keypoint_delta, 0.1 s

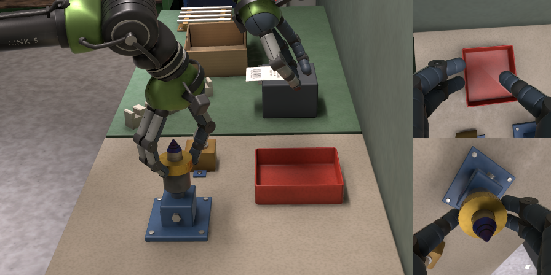R -71 489 901, -7 100 -5, -82 -8 -57, 42, tips 0 -30 144, 12 28 146, -12 29 146. L 122 414 1031, 48 86 -16, -25 -5 -97, 37, tips 0 28 145, 12 -27 146, -12 -27 146. Camera 598, -2 45 89, 100 5 0

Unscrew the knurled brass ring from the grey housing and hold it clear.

R495499503474499503540501486t500534486i500474491m500473491 L499500500500499496502499505t500501500i500500500m500500500
